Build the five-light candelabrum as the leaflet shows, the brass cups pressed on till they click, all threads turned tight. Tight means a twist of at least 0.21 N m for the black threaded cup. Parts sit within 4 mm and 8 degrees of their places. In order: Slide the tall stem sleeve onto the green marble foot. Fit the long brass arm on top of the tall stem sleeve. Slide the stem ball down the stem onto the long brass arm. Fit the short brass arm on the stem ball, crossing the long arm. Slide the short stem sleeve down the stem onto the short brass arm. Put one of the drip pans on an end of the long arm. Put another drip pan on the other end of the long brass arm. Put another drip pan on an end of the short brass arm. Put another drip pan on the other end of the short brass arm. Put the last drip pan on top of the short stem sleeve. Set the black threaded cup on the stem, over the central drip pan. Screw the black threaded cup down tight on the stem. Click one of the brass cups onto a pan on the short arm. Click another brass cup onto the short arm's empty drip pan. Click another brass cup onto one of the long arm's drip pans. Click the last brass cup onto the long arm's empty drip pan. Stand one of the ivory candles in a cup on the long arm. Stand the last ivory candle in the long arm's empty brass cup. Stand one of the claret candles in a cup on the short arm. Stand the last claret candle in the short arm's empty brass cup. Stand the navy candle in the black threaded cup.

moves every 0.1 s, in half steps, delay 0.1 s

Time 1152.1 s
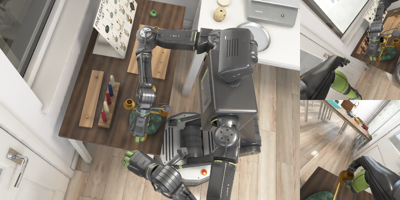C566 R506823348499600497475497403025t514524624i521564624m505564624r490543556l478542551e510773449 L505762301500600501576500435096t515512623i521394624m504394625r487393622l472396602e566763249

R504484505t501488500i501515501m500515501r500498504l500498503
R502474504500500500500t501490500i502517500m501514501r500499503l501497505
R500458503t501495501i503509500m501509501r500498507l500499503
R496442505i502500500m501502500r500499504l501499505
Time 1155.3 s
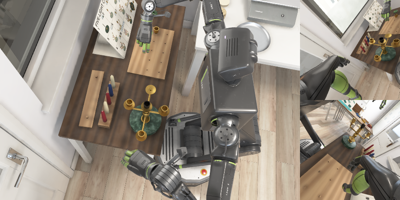C566 R513826478500600499487499401048t515515624i523578625m506578625r490540566l479539560e585761515 L505762302500600501576500435096t515512623i521394624m504394625r487393622l472396602e566762249

R532532595
R530532594500498500500
R530530594500496500500
R530532594
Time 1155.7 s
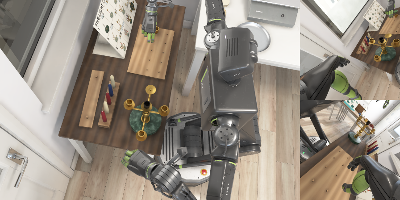C566 R520833500500600499489499401048t515515624i523578625m506578625r490540566l479539560e587760515 L505762302500600501576500435096t515512623i521394624m504394625r487393622l472396602e566762249

R530532594
R529532589503498500500
R521532565
R513530537500498500500
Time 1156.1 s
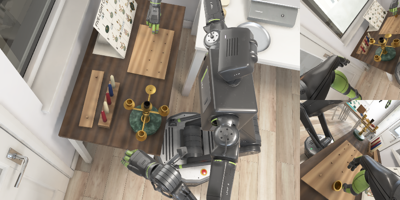C566 R526840520500600500491500400048t515515624i523578625m506578625r490540566l479539560e584762515 L505762302500600500576500435096t515512623i521394624m504394625r487393622l472396602e566762249

R507518515
hold
R501498498503500500500
hold
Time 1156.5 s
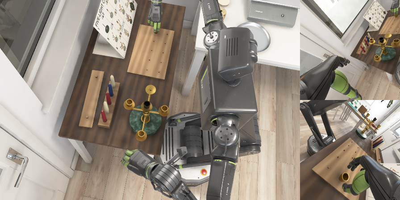C566 R527844523500600499492499400048t515515624i523578625m506578625r490540566l479539560e583764515 L505762302500600500576500435096t515512623i521394624m504394625r487393622l472396602e566762249

hold
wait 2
R500498497
R498496496
hold
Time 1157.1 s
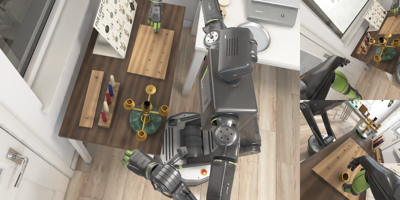C566 R527844523500600500492500400048t515515624i523578625m506578625r490540566l479539560e583764515 L505762302500600500576500435096t515512623i521394624m504394625r487393622l472396602e566762249

hold
hold
R498514499
R498528499
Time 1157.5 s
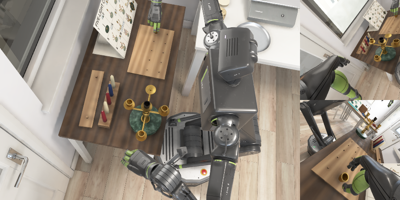C566 R527845523500600500492500400048t515515624i523578625m506578625r490540566l479539560e582764515 L505762302500600500576500435096t515512623i521394624m504394625r487393622l472396602e566762249

R498532499
R498526499
R501514498
hold
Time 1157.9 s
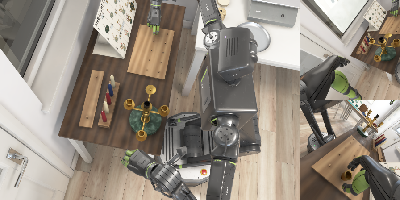C566 R527851523500600500492500400048t515515624i523578625m506578625r490540566l479539560e580767514 L505762302500600500576500435096t515512623i521394624m504394625r487393622l472396602e566762249

R501498498
hold
Rt500506500i501494500m500495500
Rt500512500i501488500m500489500
Rt500512500i500488500m500489500
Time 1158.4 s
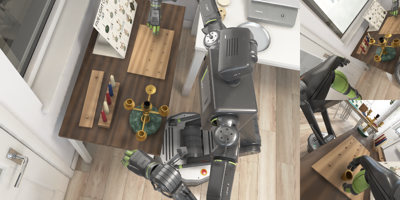C566 R527851523500600500492500400037t515520625i524572625m506573625r490540566l479539560e580767514 L505762302500600500576500435096t515512623i521394624m504394625r487393622l472396602e566762249

Rt500511500i500490500m500489500
Rt500504500m500496500
Rt500501499i500499499
Rt501509498i499496499m500498499r500500499l500500499
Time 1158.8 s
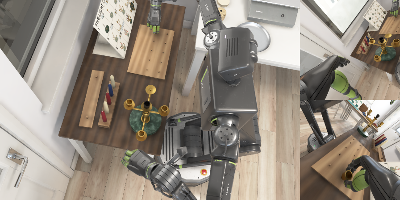C566 R527851523500600500492500400025t514525625i525566626m506565625r490540566l479539560e580767514 L505762302500600500576500435096t515512623i521394624m504394625r487393622l472396602e566762249

Rt502517496i498492498m500494498r500500497l500500498
R501494498t503521494i498489497m500492497l501500497
R501474496r500500497
R499452487t503521493i498487496m500491496r500500497l501501497
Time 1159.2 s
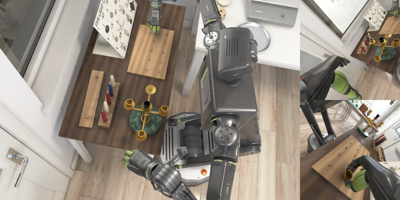C566 R527850522500600500492500400022t515528624i524566626m506564625r490540563l479539557e580767514 L505762302500600500576500435096t515512623i521394624m504394625r487393622l472396602e566762249

R498446456r500500497
R495450422r500500497l500500498
R493456405m499491497r500501497l500500498
R492460402
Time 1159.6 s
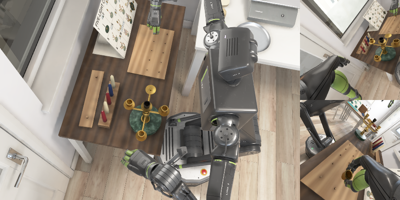C566 R525839508500600501492501400021t515528624i524566626m506564625r490540559l479539554e588759515 L505762302500600500576500435096t515512623i521394624m504394625r487393622l472396602e566762249

R492462402
R491462404t503520494m500492497r500501498l500501498
R492464402
R492468402
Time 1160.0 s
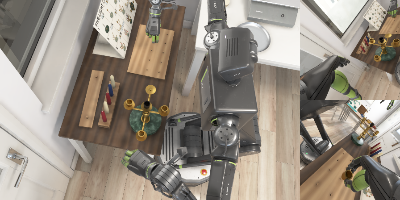C566 R523831487500600501492501400021t515528624i524566626m506563625r490541557l479540552e591757515 L505762302500600500576500435096t515512623i521394624m504394625r487393622l472396602e566762249

R492470402r499501499l500501499
R492472400
R492472400
R491472401
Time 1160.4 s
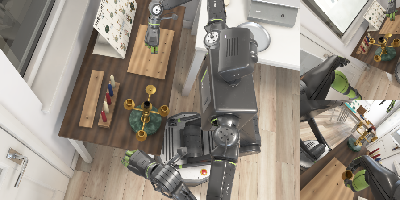C566 R522825465500600501492500400021t515528624i524566626m506563625r490542556l478541551e588759515 L505762302500600500576500435096t515512623i521394624m504394625r487393622l472396602e566762249

R492474402
R492474402
R491472401
R491472401e429532488
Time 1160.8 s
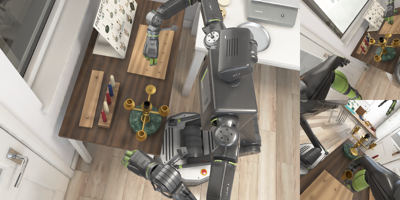C566 R520819443500600500492500400021t515528624i524566626m506563625r490542556l478541551e576766514 L505762302500600500576500435096t515512623i521394624m504394625r487393622l472396602e566762249

R492472402e421528482
R494472401e413528473
R494474401e408524467
R493474405e408520460
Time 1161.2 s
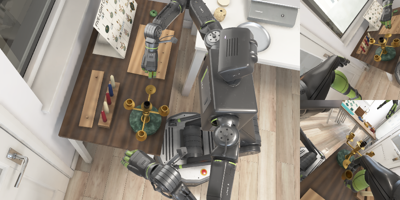C566 R518814421500600500492500400021t515528624i524566626m506563625r490542556l478541551e557772508 L505762302500600500576500435096t515512623i521394624m504394625r487393622l472396602e567762249

R496490425
R496502448
R499506474
hold
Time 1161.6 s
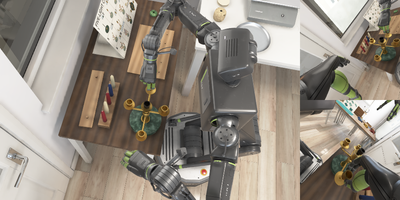C566 R516813409500600500492500400021t515528624i524566626m506563625r490542556l478541551e546775502 L505762301500600501576500435096t515512623i521394624m504394625r487393622l472396602e566762249

hold
hold
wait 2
R503498502
hold
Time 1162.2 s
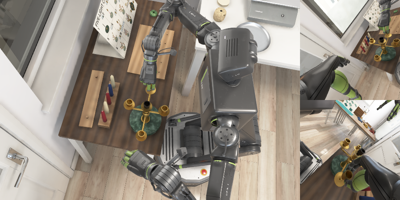C566 R517813409500600500492500400021t515528624i524566626m506563625r490542556l478541551e545775502 L505762301500600501576500435096t515512623i521394624m504394625r487393622l472396602e566762249

R503498502
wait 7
R499510504497500498500
R498520506496500495500
R499520504
